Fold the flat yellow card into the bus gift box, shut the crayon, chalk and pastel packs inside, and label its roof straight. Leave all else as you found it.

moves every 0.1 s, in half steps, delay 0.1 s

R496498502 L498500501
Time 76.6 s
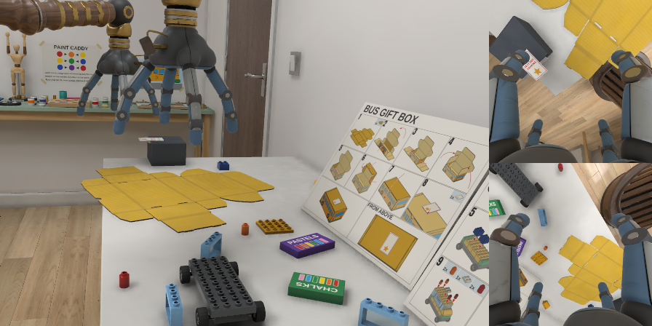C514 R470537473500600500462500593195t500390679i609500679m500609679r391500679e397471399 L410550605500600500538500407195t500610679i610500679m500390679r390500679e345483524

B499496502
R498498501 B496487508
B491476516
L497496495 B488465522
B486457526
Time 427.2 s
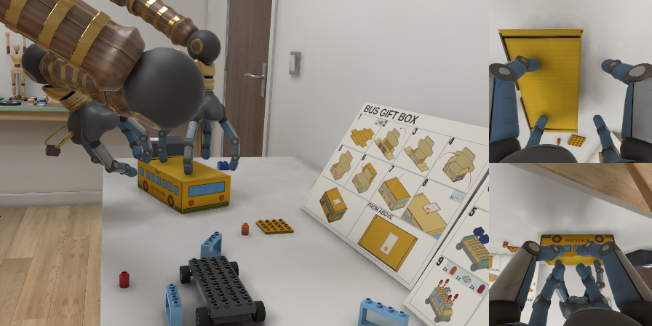C514 R440566514553576537503454589039t500471679i530500679m500530679r470500679e471514410 L474571546498600499517502599160t500590679i590501678m500410678r411500679e387452575

L497482499
R503498501499498503500t500503500i498500500m500498500r504500500 L491470505503498496500t500498499i496499500m500503500r501500499e491474505
R529494508494496523500t500505500i496500500m500496500r506500500e505504457 L467472535501484493500t500492500i491500500m500509500r507500500e463468533
R558490517490494546500t500505500i495500500e505500432 L440484567496468488500t500489500i489501500m500511500r511500500e428472560
R572488521488492556500t500505500i495500500m500496500r506500499 L428492583495462487500t500490500i488501500m500512500r512500500e413474566
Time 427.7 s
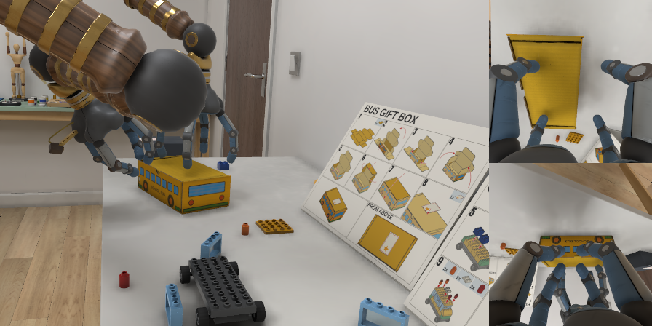C514 R443566515547580536505457590036t500473679i528500679m500528679r473500679e472515407 L471566549501600500512500599154t500587679i587499679m500413679r412500679e382447578

R573488523488492558500t500505500i495500500m500496500r506500499 L427496585495462487500i488501500m500512500r511500500e410478561
R573488523488492558500t500505500i495500500m500496500r506500500 L428496583494462488500t500496500i488500500m500512500r511500500e411480553
R572488521488492556500t500506500i495500500m500495500r505500500 L429496580494462489500t500496500i488500500m500512500r512500500
R571490519489492553500t500506500i495500500m500495500r505500500 L432496576496464488500t500494500i488500500m500512500r512500500
R564492519492494549500t500506500i495500500m500495500r506500500 L438494571497466490500t500492500i488500500m500512500r512500500e424488531
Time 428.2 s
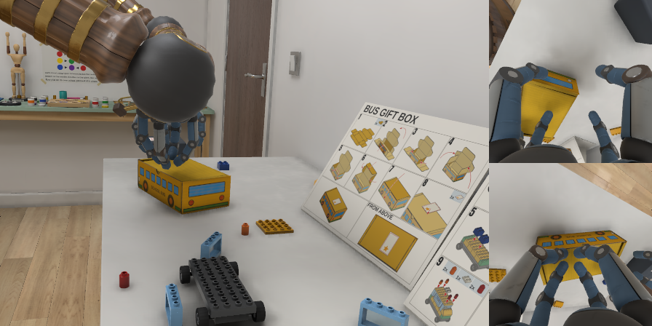C514 R461564521496597526518475595022t500481679i521500679m500523679r481500679e475509399 L452565572514599498475505597125t500576679i569500679m500431679r430500679e357438595

R556492516492494545500t500506500i495500500m500495500r505500500 L443494564495470491500t500489500i488500500m500512500r512500500e437486522
R552494513492494540500t500506500i494500500m500495500r506500500 L448496556495472491500t500488500i495500500m500505500r510500500
R545496513493496535500t500506500i494500500m500495500r506500500 L454496551498476492500t500488500i495500500m500505500r506500500
R538498512492496529500t500506500i494500500m500495500r506499500 L461496545499480494500t500493500i499500500m500501500r501500500
R537496510493496526500t500505499i493500499m500494500r507499499 L464496539497480495500t500496499i489500498m500511498r509500498e466500509
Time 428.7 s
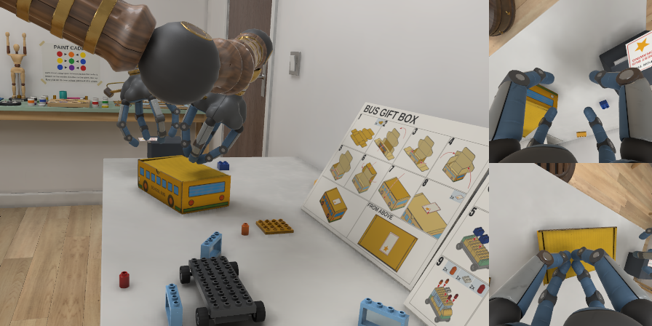C514 R476562525454587517519491598006t500489680i514500680m500516679r487501680e475506414 L438564590524597500449512585096t500560679i556500679m500444679r445500679e337434601

R536498508493496526500i492499498m500494499 L463496537497480495500t500498500i498500500m500502500r502500500e465496507
R528498506495498521500i493499498m500493499 L457496547499478494500t500498499i497500499m500503499r503500499e457500509
R513498502498500510500t500505497i494499497m500495497r508499496 L437496569497468490500t500491499i491500498m500509498r509500498e431498511
Rt500507496i492499495m500493496r510499495 L425494585495460487500t500497500i502500500m500498500r498500500e406514515
L421494586495458487500t500499501e388534515
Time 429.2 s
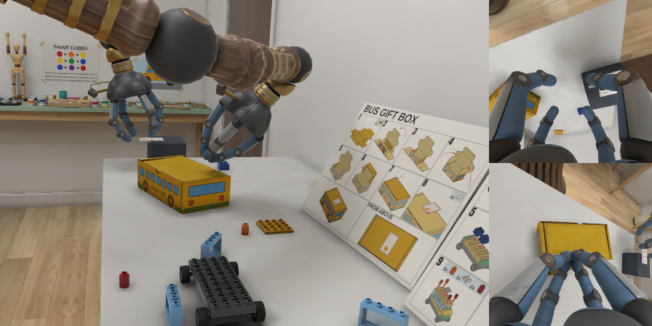C514 R483561528436576511517500599002t500490681i512500681m500512681r489501682e473500430 L425564605530595504432518571083t500553678i549500678m500451678r451500678e322431604

R498498496i492500495m500493496r510500495 L434494573496464488500e414530509
Rr509500495 L464498539499480494500m500497501
Ri492500496 L492498511501492497500
Rt500506496 L502498499
Ri492500496
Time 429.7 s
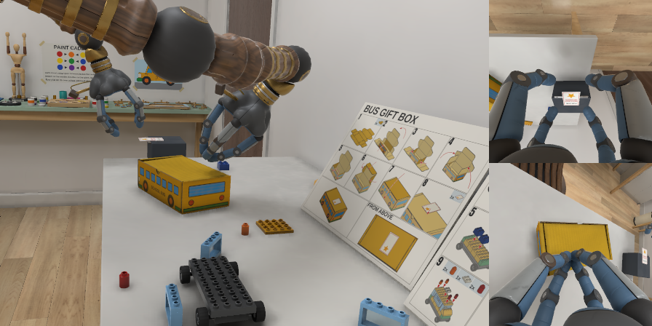C514 R483561528437577511517500599002t500491680i512501680m501512680r489501681e473500430 L412563621536593510418527550085t500552679i552500678m500448679r448500678e302435606

Rr508500495
Rt500505497
L498498496
Ri493501496r508501496
L502498495
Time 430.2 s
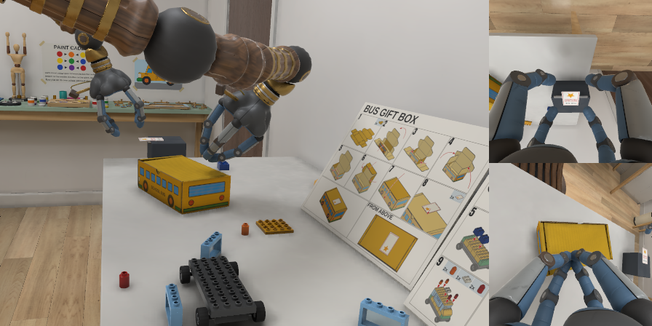C514 R483561528437577511517500599002t500490680i512501680m501512680r489501681e474500430 L412563621536593510418527550085t500552679i552500678m500447679r448500678e302435606

R500498496t500505497m500494497
Rr508501496
R498498496
Rm501494496r507501496
L498498496t500498500i499500501m500502500r501500501
Rt500504497i494501496 L496506497503500489500t500493500i494500501m500507500r506500501
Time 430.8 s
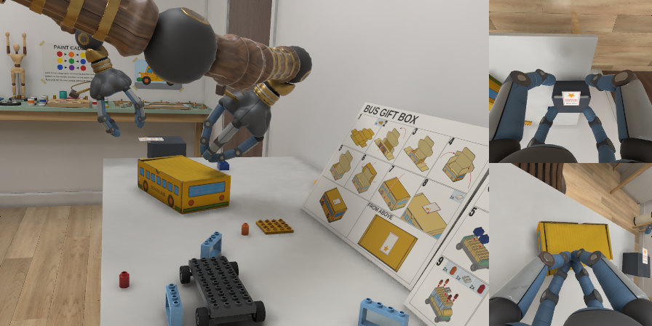C514 R483561528437577511517500598002t500490680i512501680m501512680r489501681e474500430 L412563621536593510418527550085t500552679i552500678m500447679r448500678e303435606

Rr507501496 L495516498508500473500t500488500i489500500m500512500r511500500e442558506
L494522497509500466500t500488500i487500500m500512500r513500500e405608504
Ri494501497 L494522497510500463500t500488500i487500500m500512500r513500500e386642494
Rm500494497r506502496 L493522499511500460500t500490500i488500500m500512500r512500500e392646480
L496524497513498460500t500496499i495500498m500506498r505500498e404644467
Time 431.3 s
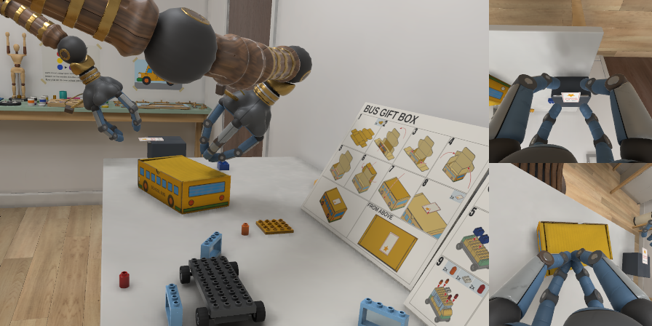C514 R483561528437577511517500598002t500490679i512501680m501512679r489502680e474500430 L412567621556582516425541552058t500538679i540500679m500460679r460500679e283454606

L502524499513498460500t500498500i497500500m500502500r503500500e418650455
L510524502512500462500t500499500i498500500m500502500r502500500e437646449
L526518507507500474500t500496499i494500499m500506499r506500499e482606466
Rt500503498m501495497r506501497 L539510509504498487500t500498500i498500500m500502500r502500500e522560491
L541504510t500498499i497500499m500502499r503500499e537530506
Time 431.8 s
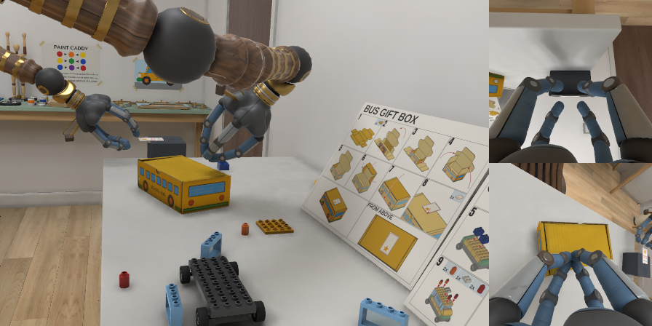C514 R483561527437577511517500598002t500491679i512501680m501512679r489502680e474500430 L415573622579558522442558557044t500532679i532500679m500468679r468500679e265489596

L535502507t500496499i494500498m500505498r506500498e536518508
L518500504t500496501i496500501m500504501r504500501e523508506
Rm500495497 L504496498t500497501i497500501m500502501e513504502
Lt500497501i498500501m500502501r502500501e508500503
Ri494500497 Lt500495500i495500500m500504500r505500500
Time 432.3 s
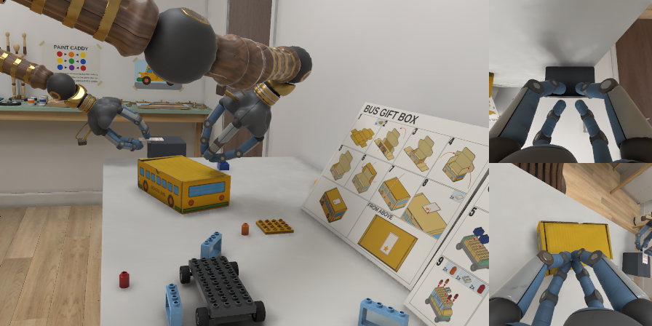C514 R483561528437577511517500599003t500490679i512501680m501513679r489502680e474500430 L423574624580556523442559557034t500527679i527500679m500473679r473500679e271493596

Lt500495500i495500500r506500500
Lt500495500i495500500m500504500
Lt500495500i495500500m500505500r505500500
L499498498t500495500i495500500r506500500
Ri495501497 Lt500495500i495500500m500505500r501500499
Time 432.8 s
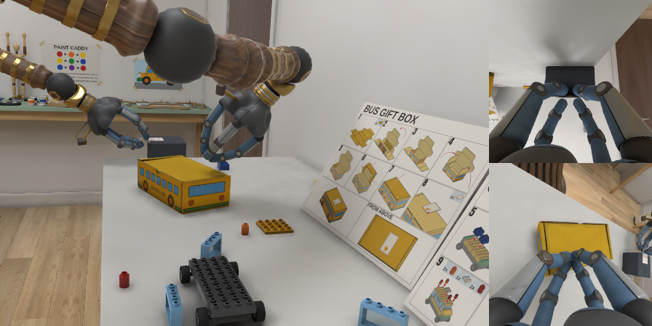C514 R483561528437577511517500598003t500490679i512501680m501513679r489502680e474500430 L422574624580556523442559557023t500520679i521500679m500478679r479500679e271492597

Lt500495500i495500500m500505500r500500499
Lt500495500i494500500m500505500
Lt500495500i494500500m501500500
Rt500503498 Lt500495500i494500500
Lt500494500i494500499m501499499
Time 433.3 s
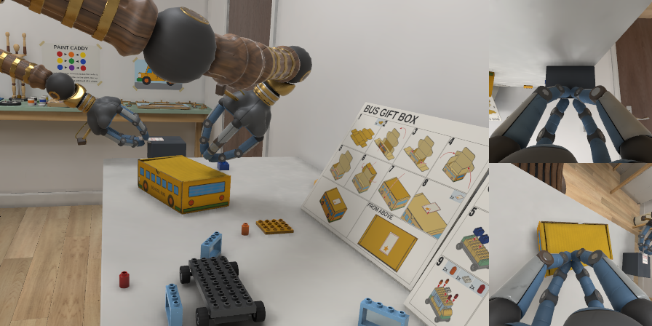C514 R483561527437577511517500598003t500490679i512501679m501513679r489502680e473500430 L422574624580556523442559557011t500513679i513500680m499482680r480500679e271492596

Lt500498499i497500498m501503499r502500499
Lt500496497i493501495m501508497r506500497
Lt500495495i490502493m501511495r509500495
Rt500499500i498500500m500498500r501501500 Lt500494495i489502493m501512494r509500495
Lt500494496i488502494m501512494r509501496
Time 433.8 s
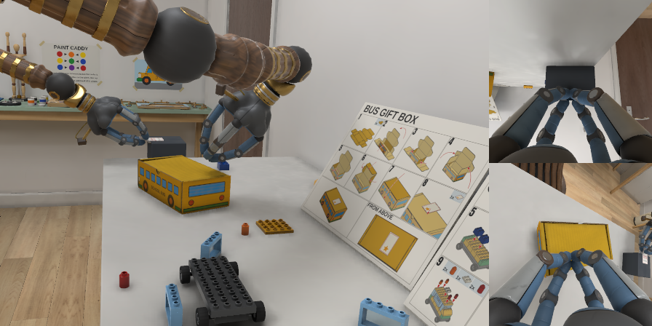C514 R483561527437577511517500598003t500490679i512501679m501513679r489502680e474500430 L423574624580555523443559557007t500509678i511498679m499483679r483499677e271493597

L497500499t500493497i488502494m501512494r509501496
Ri497501499m500496499 L497494499i488502493
L497486499m503509495
Rm500495499 L499472498t500494496
Rt500499498i496501497m500496497r504502497 L498460496
